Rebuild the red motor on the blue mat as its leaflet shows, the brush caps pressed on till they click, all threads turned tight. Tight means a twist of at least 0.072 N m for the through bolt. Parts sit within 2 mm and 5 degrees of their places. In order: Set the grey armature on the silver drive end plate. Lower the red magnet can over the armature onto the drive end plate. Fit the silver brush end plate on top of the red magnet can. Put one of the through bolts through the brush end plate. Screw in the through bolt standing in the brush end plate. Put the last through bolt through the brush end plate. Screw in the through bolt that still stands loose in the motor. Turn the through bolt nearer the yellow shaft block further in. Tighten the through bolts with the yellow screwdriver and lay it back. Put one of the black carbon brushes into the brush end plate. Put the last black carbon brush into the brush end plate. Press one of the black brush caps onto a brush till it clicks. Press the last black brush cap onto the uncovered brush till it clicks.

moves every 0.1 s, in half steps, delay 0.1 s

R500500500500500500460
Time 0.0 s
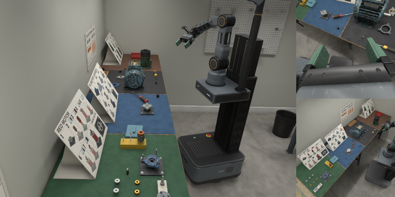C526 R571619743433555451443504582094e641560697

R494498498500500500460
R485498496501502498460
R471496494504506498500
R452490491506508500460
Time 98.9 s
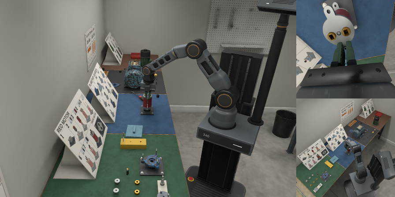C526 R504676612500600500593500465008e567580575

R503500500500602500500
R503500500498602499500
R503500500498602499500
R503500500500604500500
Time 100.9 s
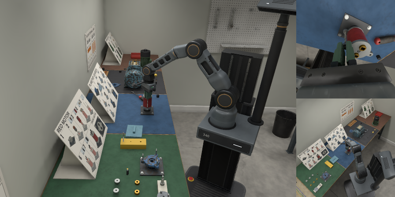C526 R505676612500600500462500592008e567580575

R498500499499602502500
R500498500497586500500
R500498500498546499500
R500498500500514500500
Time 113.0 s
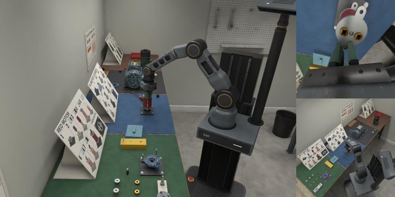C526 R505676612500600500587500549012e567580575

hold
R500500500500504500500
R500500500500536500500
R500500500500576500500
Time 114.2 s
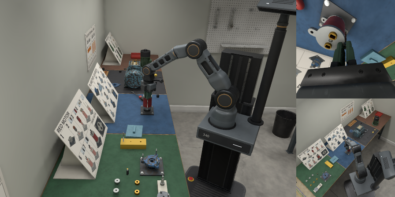C526 R504676612499600500549501413008e567580574

R503500500497602500500
R503500500499602502500
R503500500500604500500
R503500500498604499500
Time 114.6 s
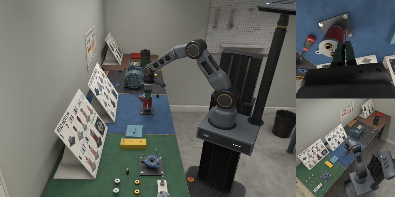C526 R504676612499600500472500404007e567580575

R503500500498602499500
R503500500500602500500
R501500498499604502500
R501500498499604502500
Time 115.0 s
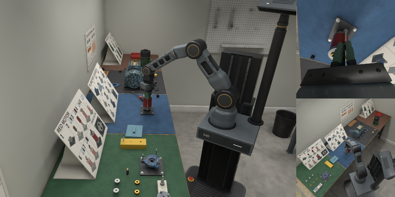C526 R504676612500600501412500452007e567580575

R501500498497602500500
R501500498497602500500
R501500498500604500500
R501500498500604500500
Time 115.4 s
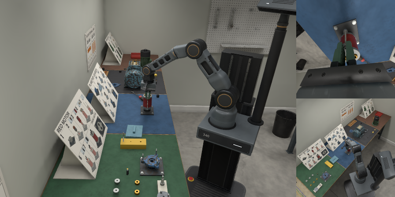C526 R505676612500600500404500529007e567580575

R501498498499602502500
R501498498499602502500
R501498498500602500500
R501498498500604500500
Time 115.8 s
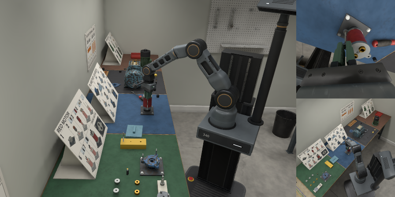C526 R505676612500600500453500588007e567580575

R501498498500604500500
R501498498499600502500
R501498498499566502500
R500498500500526500500
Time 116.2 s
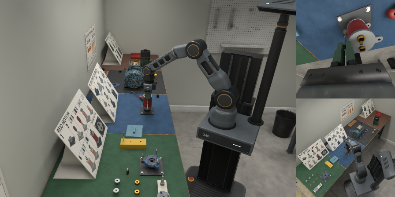C526 R505676612499600500528500596007e567580575

hold
hold
R500498500500498500510
hold
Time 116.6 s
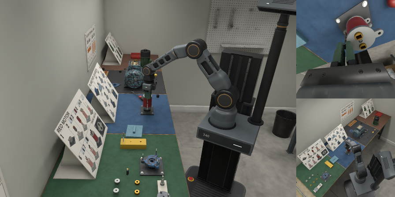C526 R505676612500600500530500595007e567580575

R500498500500500500500
hold
hold
hold
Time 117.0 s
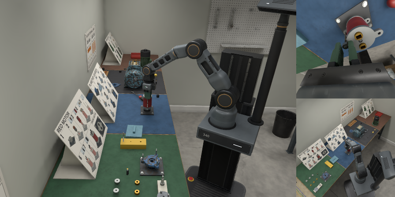C526 R505676612500600500530500595017e567580575

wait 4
R501502498
hold
hold
R500488500
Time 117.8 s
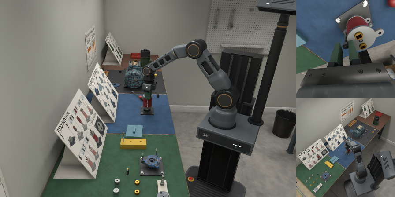C526 R505676612500600500530500595017e567580575

R498474499500500500505
R495464485500494500500
R489460467500486500500
R482476450500476500500
